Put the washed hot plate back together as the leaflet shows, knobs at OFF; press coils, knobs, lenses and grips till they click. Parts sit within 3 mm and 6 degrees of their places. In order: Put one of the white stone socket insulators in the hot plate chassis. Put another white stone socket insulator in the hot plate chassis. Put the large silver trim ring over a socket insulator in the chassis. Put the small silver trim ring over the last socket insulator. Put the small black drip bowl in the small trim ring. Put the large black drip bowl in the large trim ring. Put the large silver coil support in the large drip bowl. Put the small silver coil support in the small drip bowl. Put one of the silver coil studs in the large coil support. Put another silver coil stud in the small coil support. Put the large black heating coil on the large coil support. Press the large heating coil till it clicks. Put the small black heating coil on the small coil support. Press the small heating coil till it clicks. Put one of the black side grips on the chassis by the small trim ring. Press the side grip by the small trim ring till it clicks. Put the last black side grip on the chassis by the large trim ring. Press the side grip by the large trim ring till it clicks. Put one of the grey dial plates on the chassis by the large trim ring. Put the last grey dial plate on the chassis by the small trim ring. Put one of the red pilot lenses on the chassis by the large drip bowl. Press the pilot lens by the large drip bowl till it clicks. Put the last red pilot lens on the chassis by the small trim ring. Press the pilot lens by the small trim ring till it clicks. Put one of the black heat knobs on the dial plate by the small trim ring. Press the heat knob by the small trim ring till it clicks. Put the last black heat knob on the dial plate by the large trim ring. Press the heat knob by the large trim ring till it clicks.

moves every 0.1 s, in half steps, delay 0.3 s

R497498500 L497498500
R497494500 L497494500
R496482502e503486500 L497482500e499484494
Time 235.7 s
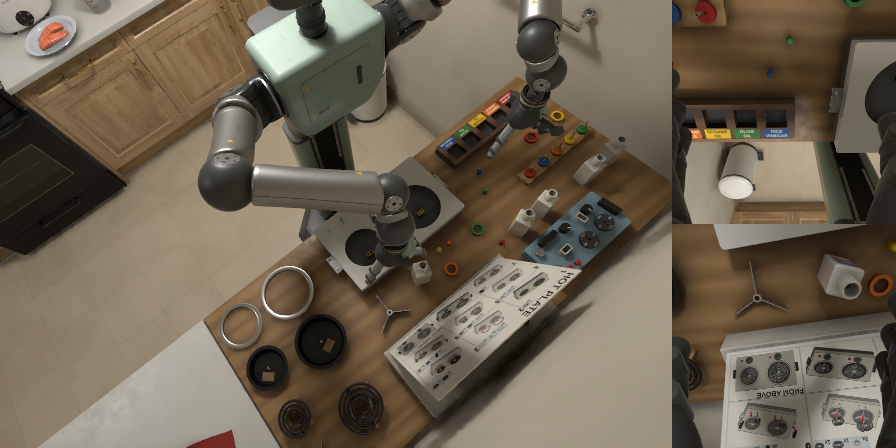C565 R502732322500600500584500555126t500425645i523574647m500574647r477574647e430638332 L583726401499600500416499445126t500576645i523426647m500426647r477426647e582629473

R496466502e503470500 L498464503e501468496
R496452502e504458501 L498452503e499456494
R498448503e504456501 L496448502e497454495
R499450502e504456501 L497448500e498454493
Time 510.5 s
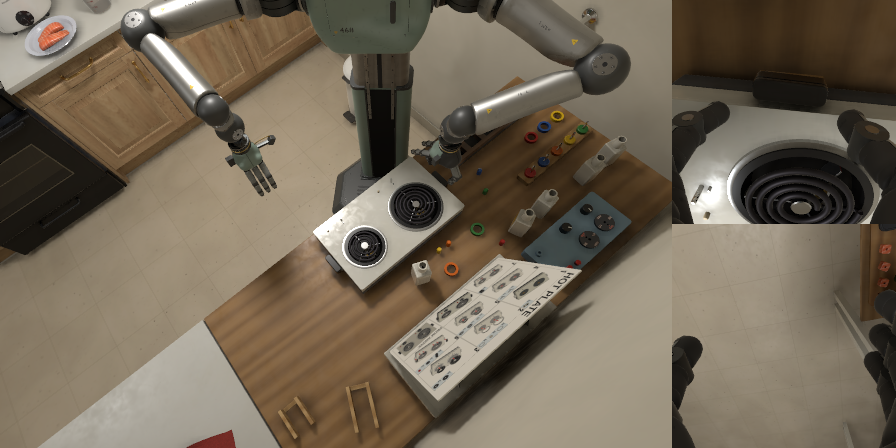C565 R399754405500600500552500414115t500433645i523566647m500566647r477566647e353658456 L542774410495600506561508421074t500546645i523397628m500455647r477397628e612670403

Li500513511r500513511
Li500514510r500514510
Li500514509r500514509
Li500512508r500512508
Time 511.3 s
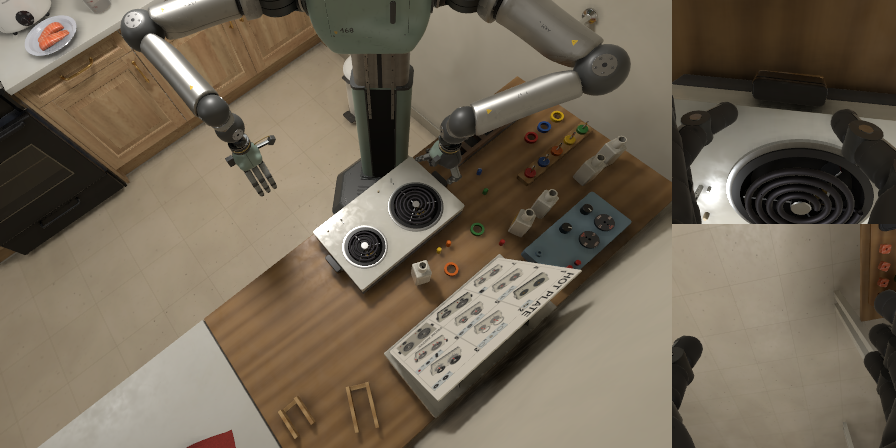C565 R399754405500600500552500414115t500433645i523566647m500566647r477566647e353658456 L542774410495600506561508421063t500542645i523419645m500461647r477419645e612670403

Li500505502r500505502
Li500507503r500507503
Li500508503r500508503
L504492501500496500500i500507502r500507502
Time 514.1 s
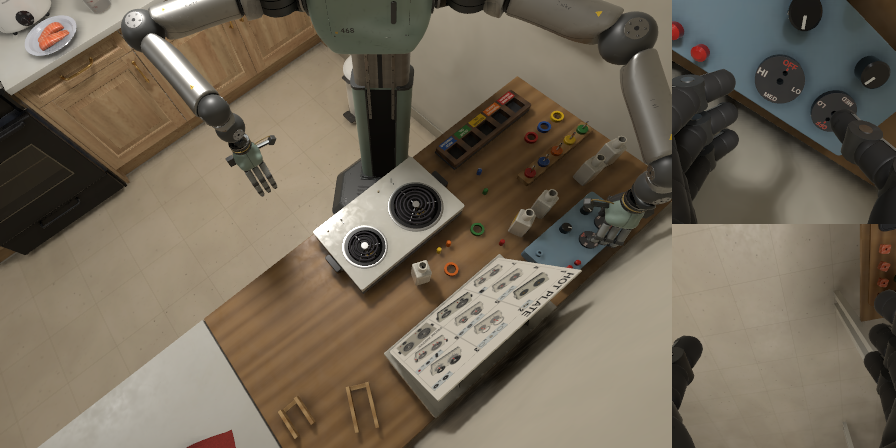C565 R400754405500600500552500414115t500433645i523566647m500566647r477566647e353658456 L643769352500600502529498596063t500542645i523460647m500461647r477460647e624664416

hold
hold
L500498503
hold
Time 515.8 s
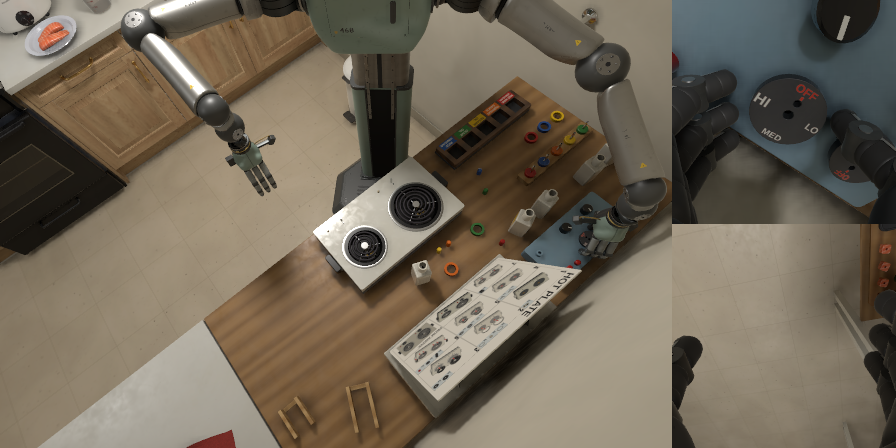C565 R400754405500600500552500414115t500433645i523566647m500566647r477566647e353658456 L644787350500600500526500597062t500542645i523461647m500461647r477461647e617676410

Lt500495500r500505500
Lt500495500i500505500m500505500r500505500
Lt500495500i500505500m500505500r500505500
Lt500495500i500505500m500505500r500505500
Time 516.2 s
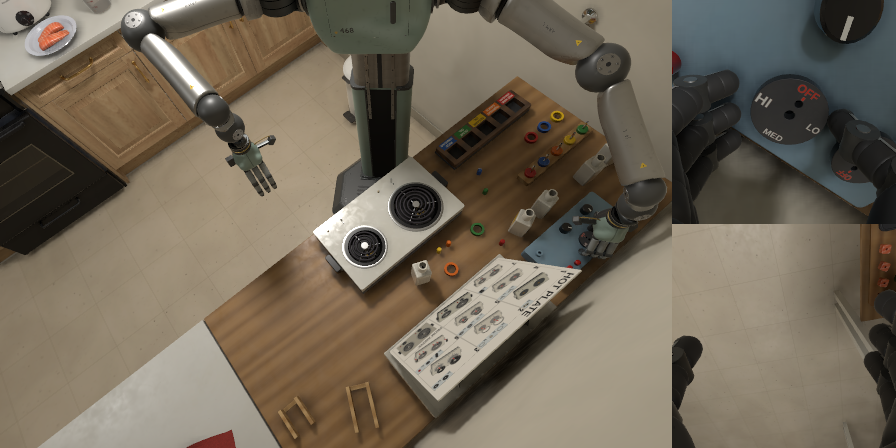C565 R400754405500600500552500414115t500433645i523566647m500566647r477566647e353658456 L644787350500600499526500597057t500538645i523464646m500464646r477463647e617676410

Lt500495500i500505500m500505500r500505500
Lt500500499i500505500m500501500r500505500
Lt500501500i500505500m500501500r500505500
Li500505500m500501500r500505500
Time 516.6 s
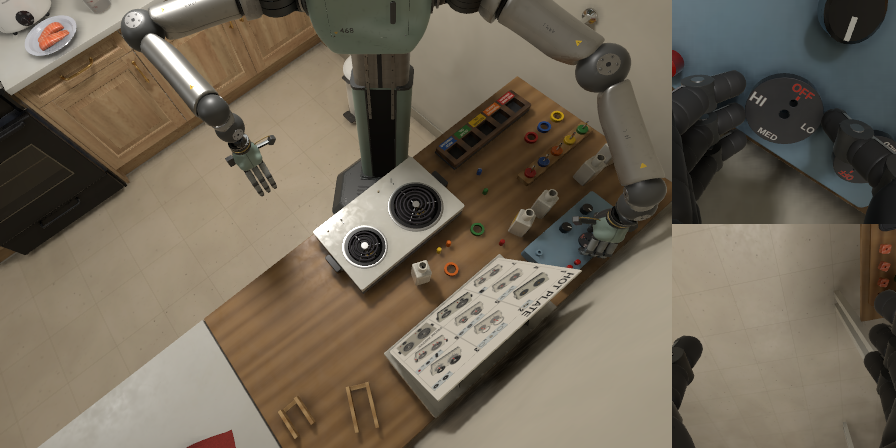C565 R400754405500600500552500414115t500433645i523566647m500566647r477566647e353658456 L644787350500600500526500597051t500535645i523468646m500466647r477467647e617676410

Li500505500m500499500r500505500
Li500505500r500505500
Li500505500r500505500
Li500505500r500505500
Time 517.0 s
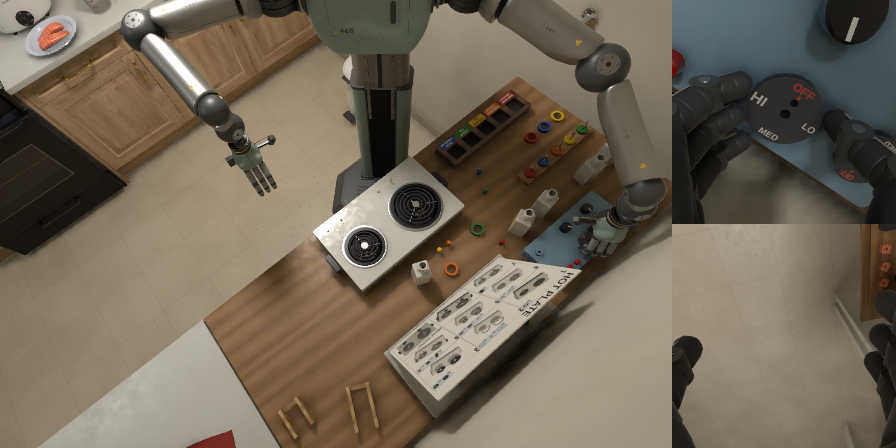C565 R400754405500600500552500414115t500433645i523566647m500566647r477566647e353658456 L644787350500600500526500597052t500536645i523472646m500467646r477471647e617676410

Lr500505500
Li500499500r500505500
Li500499500r500505500
Lr500505500
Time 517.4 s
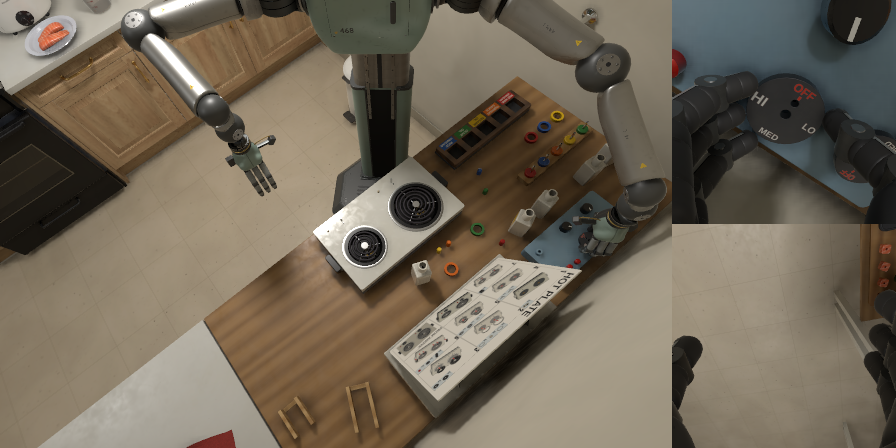C565 R400754405500600500552500414115t500433645i523566647m500566647r477566647e353658456 L644787350500600500526500597052t500536645i523475646m500466646r477476647e617676409

Lr500505500
Lt500492499i500503500m500504500r500503499
Lt500477494i500511497m500511498r500510496
Lt500465487i500518495m500518496r500517494
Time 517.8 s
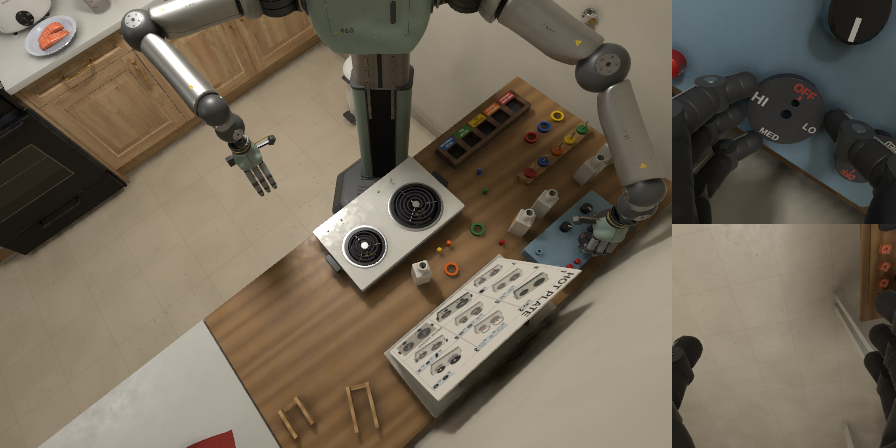C565 R400754405500600500552500414115t500433645i523566647m500566647r477566647e353658456 L644787350500600500526500597053t500536645i523474646m500466646r477479647e617676409

Lt500464485i500521493m500520495r500519493
Lt500465486i500522493m500521495r500518494
Lt500472489i500518495
Lt500472488i500518494r500516494
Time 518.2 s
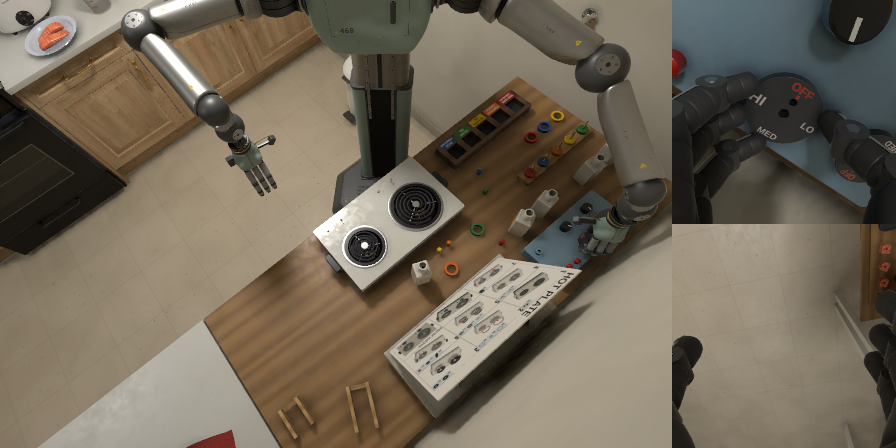C565 R400754405500600500552500414115t500433645i523566647m500566647r477566647e353658456 L644786350501600500526500597039t500526643i523477646m500470646r477483645e617676409

Lt500471487
hold
Lt500469487i500518494r500516494
hold
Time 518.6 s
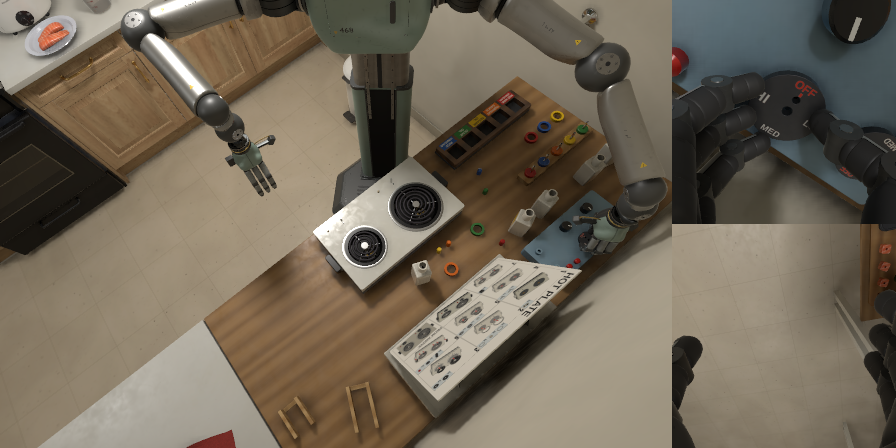C565 R399754405500600500552500414115t500433645i523566647m500566647r477566647e353658456 L644786350501600500526500597035t500526643i523478646m500474644r477484645e617676409

hold
hold
hold
hold
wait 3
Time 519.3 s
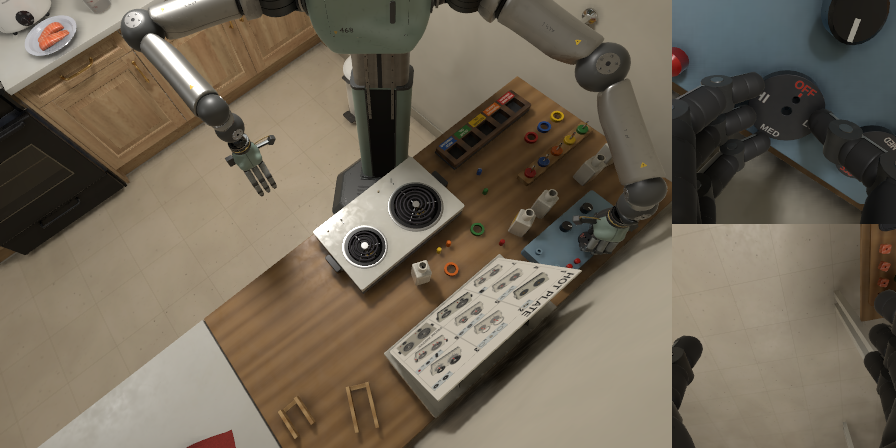C565 R399754405500600500552500414115t500433645i523566647m500566647r477566647e353658456 L644786350501600500526500597035t500526643i523478646m500473645r477484646e617676409

L501500506
L499486507e506484499
L499452504
L499418504
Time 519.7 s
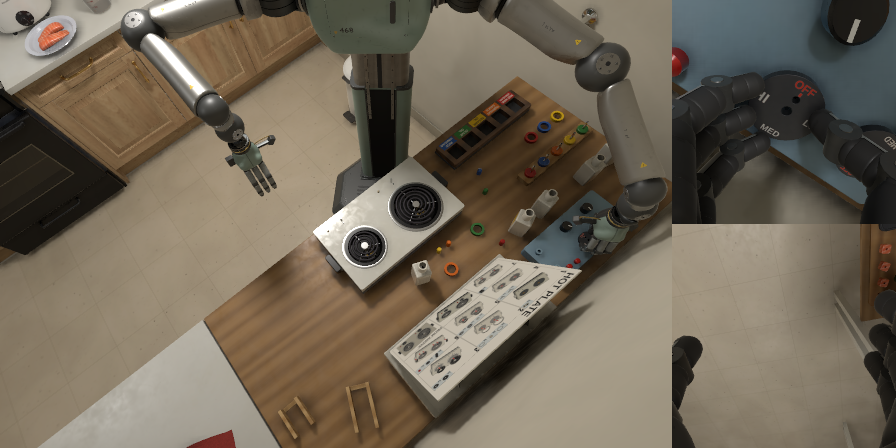C565 R399755405500600500552500414115t500433645i523566647m500566647r477566647e353658456 L644786350501600500526500597035t500526643i523478646m500473645r477484646e617676410

L497398508500508500500
L490394510502518501500
L469400514502538501500
L444418522502554501500
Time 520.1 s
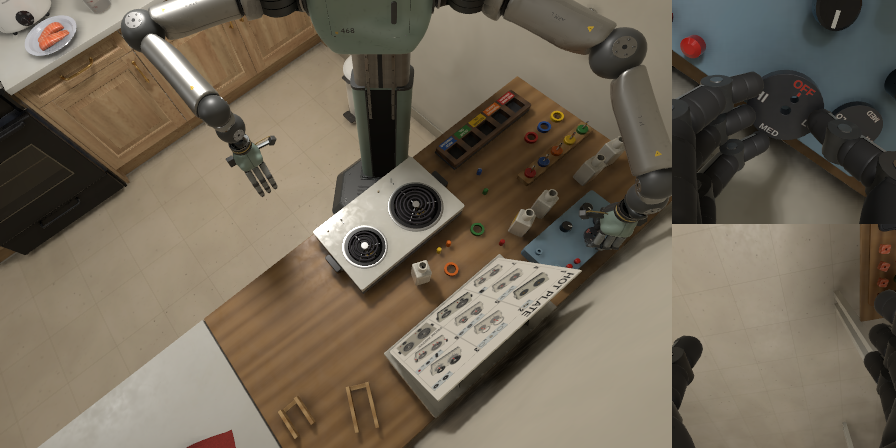C565 R400754405500600500552500414115t500433645i523566647m500566647r477566647e353657456 L644772351501600500528499596034t500525643i523478646m500473645r477483646e623666415

L423454533502562501500
L407486541500564500500
L399504545499564502500
Re499500494 L398506542500562503500e508494516
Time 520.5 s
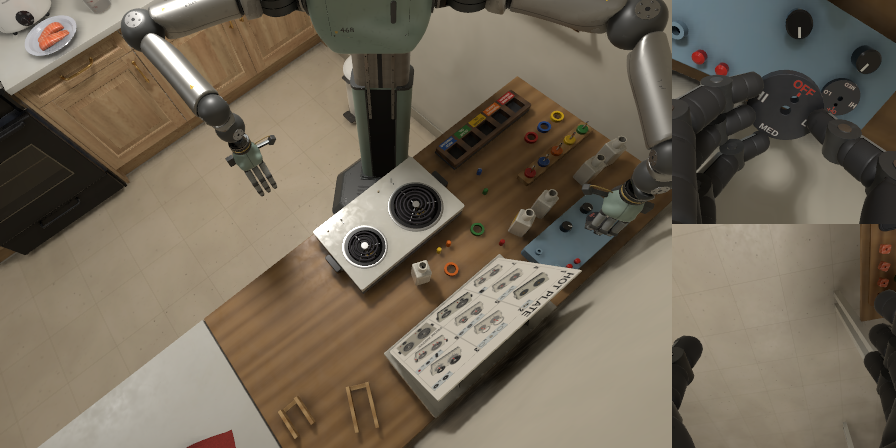C565 R400754405500600500552500414115t500433645i523566647m500566647r477566647e353657456 L634755355500600501559499580034t500525643i523478646m500473645r477483646e629658424

L401508542502562501500
L399508540502562501500
L397510544500562503500
L398508542499562502500
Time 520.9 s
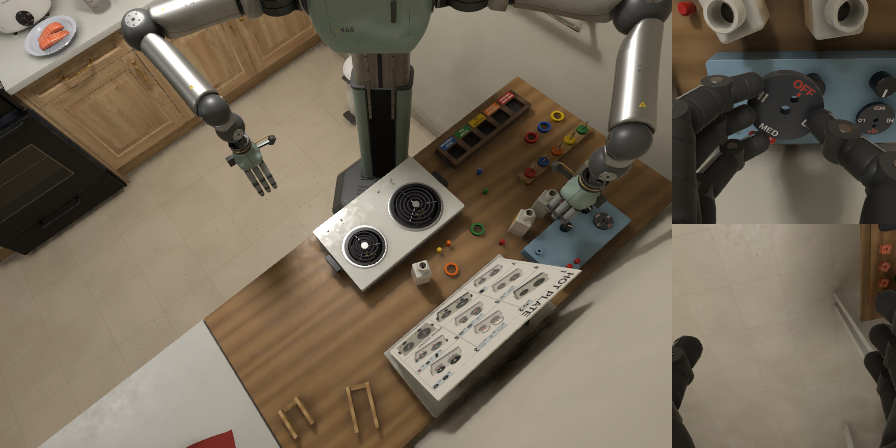C565 R400754405500600500552500414115t500433645i523566647m500566647r477566647e353657456 L615756363500600500587500549034t500525643i523478646m500473645r477483646e632658429

L397508544499564502500
L401506542499562502500e486498469
L398508542500562503500e480496461
L399508540499562502500e473498451
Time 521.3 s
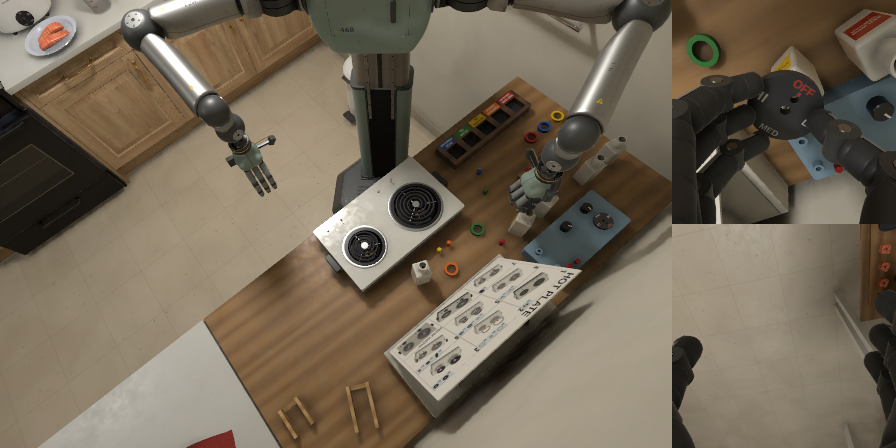C565 R400754405500600500552500414115t500433645i523566647m500566647r477566647e353657456 L593758372500600500600500504034t500525643i523478646m500473645r477483646e632658428

L401508542500562500500
L401508542499562502500
L398508542499562502500
L398508542499562502500
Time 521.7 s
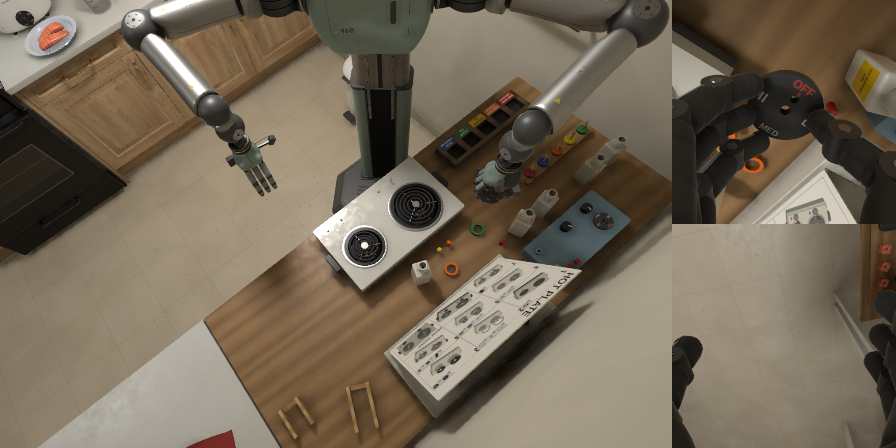C565 R400754405500600500552500414115t500433645i523566647m500566647r477566647e353658456 L571760381499600499591501458034t500525643i523478646m500473645r477483646e627658421

L399508540499562502500e429502426
L398508542499562502500
L401506542499562502500
L401508542499562502500
